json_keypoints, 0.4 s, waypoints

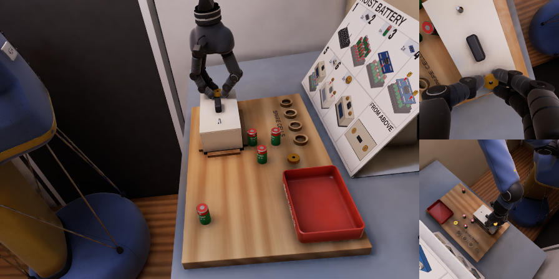R 596 -437 121, 0 0 -100, -56 83 0, 13, tips 0 -19 176, 15 17 177, -15 18 177. Base. Camera 287 -1037 515, 30 71 -64, 86 -50 -15
{"arm": {"points": [596.1, -437.1, 241.3, 605.1, -450.6, 121.2, 586.2, -422.9, 121.3], "thumb": [0.0, -18.8, 175.9], "index": [15.2, 16.5, 177.0], "middle": [-15.2, 17.9, 176.8]}, "base": [0.0, 0.0, 0.000]}

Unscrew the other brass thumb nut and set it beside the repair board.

{"arm": {"points": [598.0, -433.4, 241.8, 607.9, -435.3, 121.8, 588.3, -431.3, 121.8], "thumb": [0.0, -12.9, 173.7], "index": [15.2, 15.1, 176.0], "middle": [-15.2, 15.1, 176.0]}, "base": [0.1, -0.1, 0.000]}
